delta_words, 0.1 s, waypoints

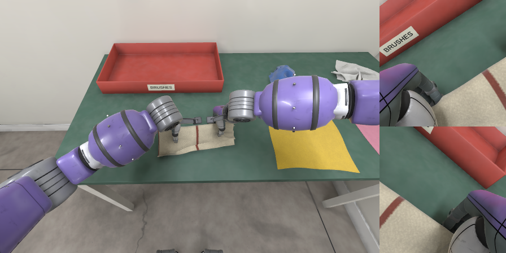R 108 522 350, 2 99 -15, -14 16 98, 21, tips 15 27 124, 21 63 125, 4 64 125, -12 62 122. L -54 521 327, 3 99 -16, 13 -16 -98, 28, tips 16 -22 124, 21 -64 125, 4 -65 124, -13 -64 122. Base. Head 0 55. Camera 548, 0 82 57, 100 0 0

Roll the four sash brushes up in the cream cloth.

R up 1 close 15t501514497i500491498m500496499r500497499 L down 1 tipaway 0 close 16t501483497i499508498m500504500r501503499 B500500500 E501500
